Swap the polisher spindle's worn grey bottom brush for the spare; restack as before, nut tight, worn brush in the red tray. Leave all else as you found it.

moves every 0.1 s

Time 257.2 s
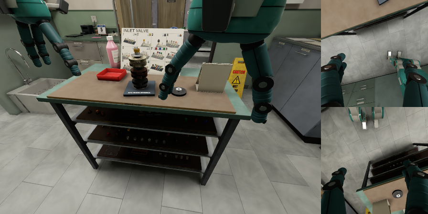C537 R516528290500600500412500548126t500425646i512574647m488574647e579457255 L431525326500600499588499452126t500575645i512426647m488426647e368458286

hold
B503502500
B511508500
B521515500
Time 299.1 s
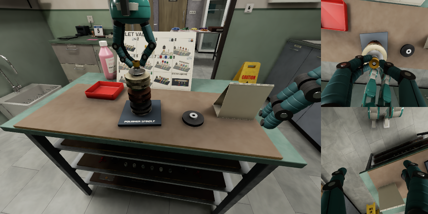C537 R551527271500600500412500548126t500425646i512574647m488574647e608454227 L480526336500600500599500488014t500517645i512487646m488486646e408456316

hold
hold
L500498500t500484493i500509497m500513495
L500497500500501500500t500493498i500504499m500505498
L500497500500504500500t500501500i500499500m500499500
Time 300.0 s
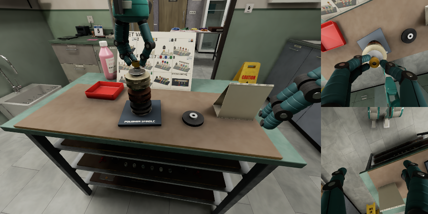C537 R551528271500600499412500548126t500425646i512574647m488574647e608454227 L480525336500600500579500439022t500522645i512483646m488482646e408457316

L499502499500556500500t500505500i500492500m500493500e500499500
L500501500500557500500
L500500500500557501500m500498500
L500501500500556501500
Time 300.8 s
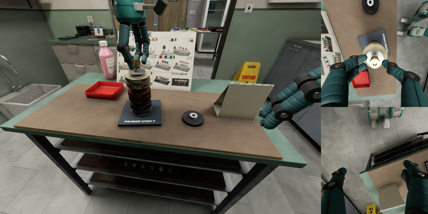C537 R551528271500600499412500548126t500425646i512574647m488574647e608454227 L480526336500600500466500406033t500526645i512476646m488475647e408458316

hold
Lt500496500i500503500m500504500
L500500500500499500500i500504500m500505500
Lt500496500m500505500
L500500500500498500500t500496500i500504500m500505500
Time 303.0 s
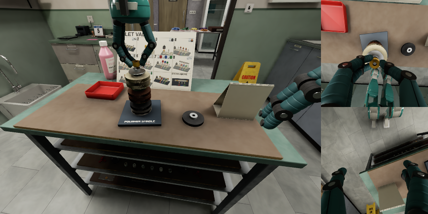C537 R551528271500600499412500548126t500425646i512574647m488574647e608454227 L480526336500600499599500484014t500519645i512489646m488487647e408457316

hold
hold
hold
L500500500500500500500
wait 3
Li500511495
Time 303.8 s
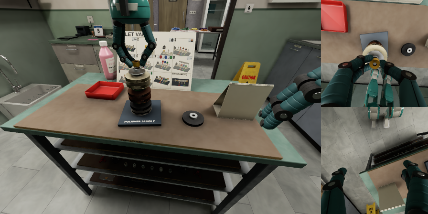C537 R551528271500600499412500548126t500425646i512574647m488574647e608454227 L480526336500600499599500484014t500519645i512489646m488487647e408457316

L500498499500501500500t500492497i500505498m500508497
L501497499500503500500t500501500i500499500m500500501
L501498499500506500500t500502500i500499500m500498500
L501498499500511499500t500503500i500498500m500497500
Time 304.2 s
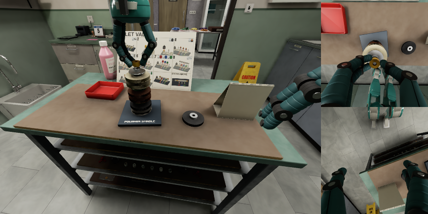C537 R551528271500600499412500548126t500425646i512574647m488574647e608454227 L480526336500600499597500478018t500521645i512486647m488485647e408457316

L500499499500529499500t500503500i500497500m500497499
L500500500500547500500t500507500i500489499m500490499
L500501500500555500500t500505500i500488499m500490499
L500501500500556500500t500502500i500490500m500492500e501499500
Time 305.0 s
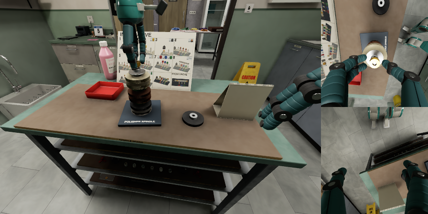C537 R551528271500600499412500548126t500425646i512574647m488574647e608455227 L480526336500600500480500402034t500526645i512474646m488475646e408459316

L500501500500533500500
hold
Lt500501500
L500500500500500500500
hold
Lt500497500i500503500m500504500
Lt500496500i500504500m500505500
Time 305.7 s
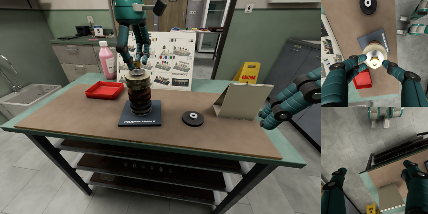C537 R551528271500600499412500548126t500425646i512574647m488574647e608454227 L480526336500600500461500408034t500526645i512475646m488475646e408459316

L500500500500499500500
Lt500496500i500504500m500505500
L500500500500498500500t500496500i500504500m500505500e501496500
L500500500500494500500t500496500i500504500
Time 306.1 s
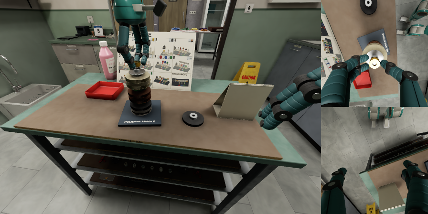C537 R551528271500600499412500548126t500425646i512574647m488574647e608454227 L480527336500600500463500407024t500521645i512480646m488481646e408459316

L500499500500487500500t500496500i500504500m500505500
L500500500500471500500t500501500i500504500m500505500
L500500501500455500500i500504500
L500500501500448500500i500504500m500501500
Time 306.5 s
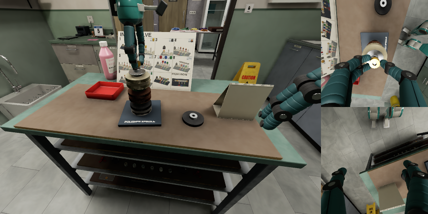C537 R551528271500600499412500548126t500425646i512574647m488574647e608455227 L480526336500600500504500400020t500521645i512484646m488485647e408459316

L500500500501446500500i500504501m500499500e500498500
L501500499501446500500i500504501
L500500499500446500500t500497499i500501499m500504499
L500500500500446500500t500489497i500506497m500510497
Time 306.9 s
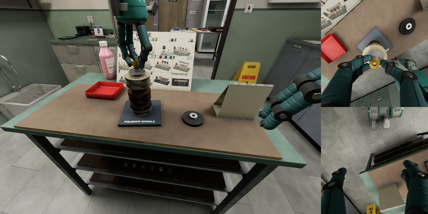C537 R551528271500600499412500548126t500425646i512574647m488574647e608454227 L480526336500600500576500435019t500521645i512487647m488484647e408458316

L500500499500450500500t500483493i500511494m500516494e500497500
L500499499500469500500t500482493i500512495m500516494
L500497499t500486494i500511495m500514494
Lt500484493i500511495m500516493
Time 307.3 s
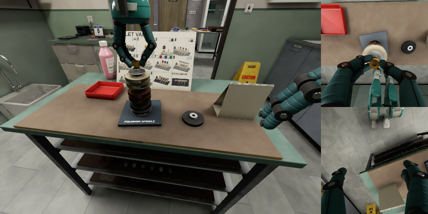C537 R551528271500600499412500548126t500425646i512574647m488574647e608454227 L480526336500600499598500478014t500518644i512488646m488486647e408457316

hold
hold
L500500499500500500500
hold
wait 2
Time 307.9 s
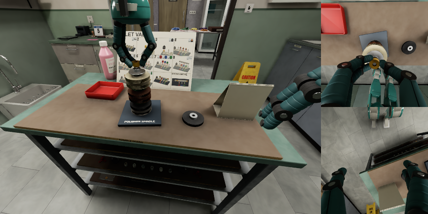C537 R551528271500600499412500548126t500425646i512574647m488574647e608454227 L480526336500600499598500479014t500518644i512489645m488486646e408458316

L500500500500500500500
hold
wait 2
L500498499500501500500t500489496i500507497m500511496
L500497499501502499500t500497499i500502499m500503499
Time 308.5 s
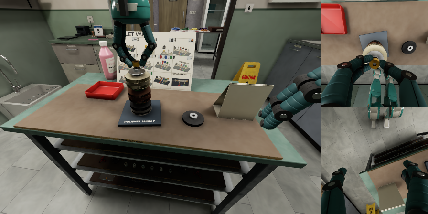C537 R551528271500600499412500548126t500425646i512574647m488574647e608454227 L480526336500600499598500478014t500518644i512488645m488486647e408458316

L500497499501505499500t500501500i500499500m500499500
L500497499500511500500t500502500i500498500m500498500
L500498499500529500500t500503500i500497500m500497500
L501500499500547500500t500504500i500495500m500495500
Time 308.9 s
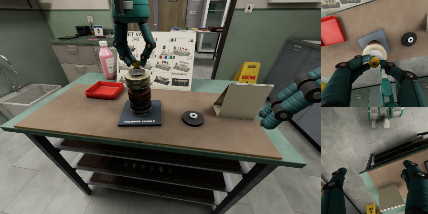C537 R551528271500600500412500548126t500425646i512574647m488574647e608454227 L480525336500600500585500448021t500521645i512485646m488483647e408458316

L500501500500555500500t500507500i500490500m500490499
L500501500499556501500t500505500i500488500m500492499e501499500
L500501500499556501500t500502501i500492501m500495500
L500501500500557500500i500497500
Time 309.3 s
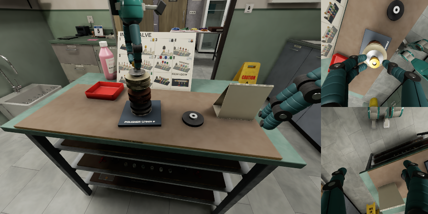C537 R551528271500600500412500548126t500425646i512574647m488574647e608454227 L480526336500600500517500401035t500527645i512474646m488475646e408458316

L499502500500557500500
L500500501500553500500i500501500
L500500500500533500500
L500500500500511500500
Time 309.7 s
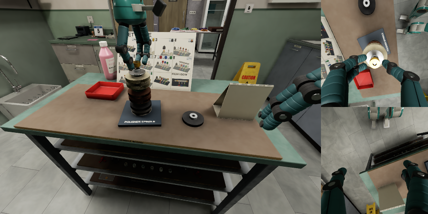C537 R551528271500600499412500548126t500425646i512574647m488574647e608455227 L480526336500600500457500410034t500526646i512475646m488475647e407459316

L500500500
hold
Lt500495500i500504500m500504500
Lt500494500i500505500m500505500
Lt500494500m500505500
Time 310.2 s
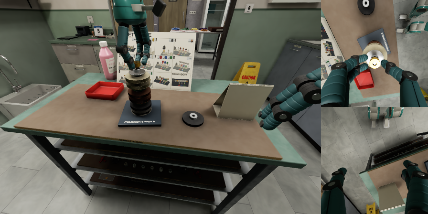C537 R551528271500600499412500548126t500425646i512574647m488574647e608455227 L480526336500600500457500410027t500522646i512478646m488478647e407459316

L500500500500499500500t500494500i500505500m500505500
L500500500500498500500t500499500i500505500m500505500
L500500500500494500500m500505500e502496501
L500500501500487500500t500500499i500505500m500505500
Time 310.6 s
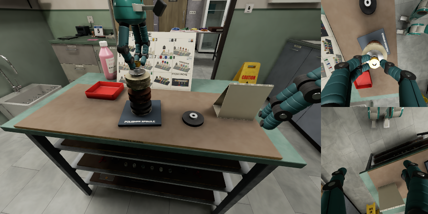C537 R551528271500600499412500548126t500425646i512574647m488574647e608454227 L480526336500600500463500407020t500521646i512483646m488484647e408458316

L500500501500471500500i500505500m500505500
L500499500500455500500i500505500m500505500
L500500500500447500500i500505500m500506500
L500500500500446500500t500495498i500502499m500504498
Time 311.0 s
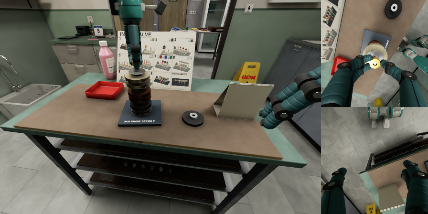C537 R551527271500600500412500548126t500425646i512574647m488574647e608454227 L480526336500600500529500404018t500521646i512487647m488486648e408458316

L500500499500447500500t500487496i500506497m500510496e500497500
L500500499501445500500t500480492i500511494m500514493
L500500500501445500500t500481492i500513494m500516493
L500500500500450499500t500481492i500514494m500516493
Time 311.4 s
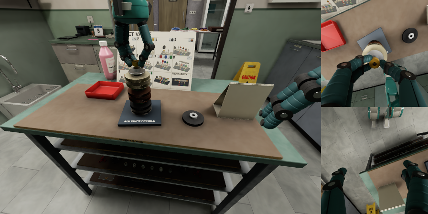C537 R551527271500600499412500548126t500425646i512574647m488574647e608454227 L480526336500600500590500456014t500518645i512487646m488487647e408458316

L501498500500469500500
L501497500
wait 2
L500500500500500500500
hold
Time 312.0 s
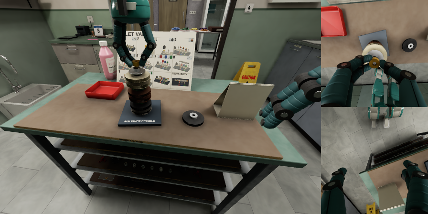C537 R551527271500600500412500548126t500425646i512574647m488574647e608454227 L480526336500600499596500473014t500518645i512487646m488487647e408458316

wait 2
L500498500t500485494i500512495m500514494
L500497500500502499500t500493498i500505498m500506498
L501497500501505499500t500501500i500499500m500499500
L501498500501511500500t500502500i500498500m500498500
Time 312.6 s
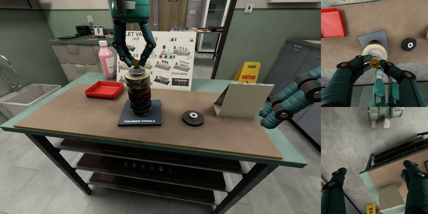C537 R551527271500600499412500548126t500425646i512574647m488574647e608454227 L480526336500600500595500469016t500519645i512486646m488486647e408458316

L501499500500529500500t500503500i500497500m500497500
L500500500499546500500t500504500i500497500m500497500
L500501500499555501500t500507500i500490500m500490499
L500501500500557501500t500504500i500491500m500490499e501499500
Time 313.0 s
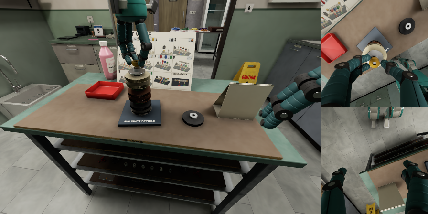C537 R551527271500600499412500548126t500425646i512574647m488574647e608454227 L480525336500600500561500421025t500524645i512482646m488481647e408459316

L500502500500557500500i500493500m500493499
L500501500500557500500
L499502500499557500500
L500500500499553500500
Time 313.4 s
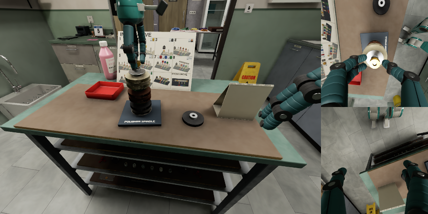C537 R551528271500600499412500548126t500425646i512574647m488574647e608455227 L480526336500600500479500402034t500526645i512475647m488474646e408460316

L500500500500533500500m500501500
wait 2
L500500500500500500500
hold
Lt500496500i500504500m500503500
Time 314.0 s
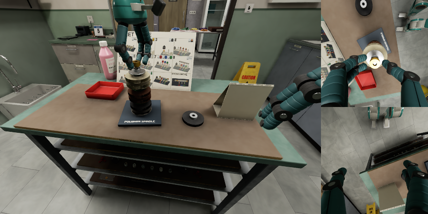C537 R551528271500600499412500548126t500425646i512574647m488574647e608454227 L480526336500600500452500412034t500526645i512475647m488475646e407460316

Lt500495500i500505500m500504500
L500500500500499500500t500495500
Lt500495500i500505500m500504500
L500500500500498500500t500495500i500505500m500504500
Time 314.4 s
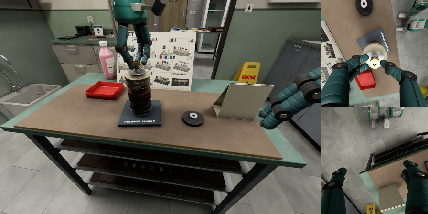C537 R551528271500600499412500548126t500425646i512574647m488574647e608454227 L480526336500600500453500412025t500521645i512480647m488479646e408460316

L500500500500494500500t500500499i500505500m500504500e501496501
L500500500500487500500t500501500i500505500m500504501
L500500500500471500500i500505500m500504501
L500499501500455500500i500505500m500504500
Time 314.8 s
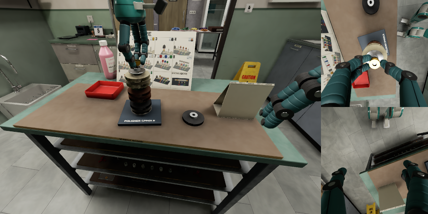C537 R551527271500600499412500548126t500425646i512574647m488574647e608454227 L480525336500600500475500403020t500521646i512485647m488483647e408458316

L500500500500448500500i500505500m500506500
L500500500500446500500i500499500m500506500
L499500499500446500500t500496499i500503499m500504499e500497499
L499501499500446500500t500488496i500508497m500509496
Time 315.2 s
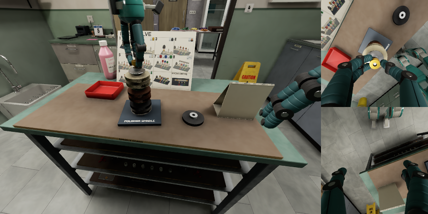C537 R551527271500600499412500548126t500425646i512574647m488574647e608454227 L480526336500600499552499415018t500521646i512487647m488485648e408459316

L500500499501446500500t500482493i500514494m500514493
L500500499500450500500t500486495i500511496m500511495
L500498499500468500500t500486495i500511495m500512495
L500497499t500485493i500513494m500514494
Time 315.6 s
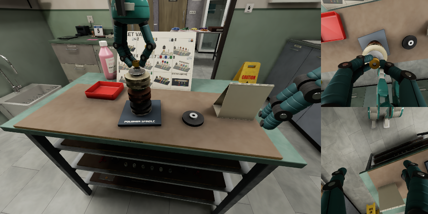C537 R551528271500600499412500548126t500425646i512574647m488574647e608454227 L480526336500600500594500467014t500519645i512489646m488486647e408459316

Lt500483493i500514494m500515494
L501497499500500500500
hold
hold
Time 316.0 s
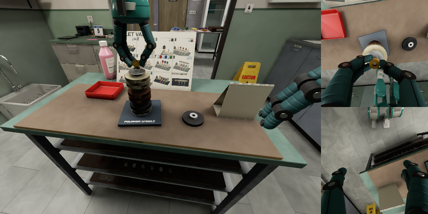C537 R551528271500600499412500548126t500425646i512574647m488574647e608454227 L480526336500600500595500468014t500518645i512489646m488486647e408459316

L500500499500500500500
hold
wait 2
L500500500500500500500
hold
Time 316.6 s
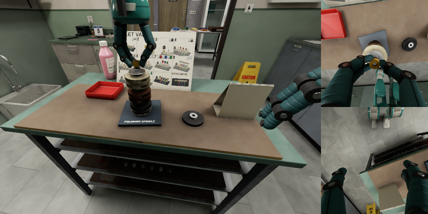C537 R551528271500600499412500548126t500425646i512574647m488574647e608454227 L480526336500600500595500469014t500518645i512489646m488486647e408459316

hold
hold
L500498499500501500500t500488495i500509496m500511496
L500497499500503500500t500496499i500503499m500503499
L500497499500506500500t500501500i500499500m500499500
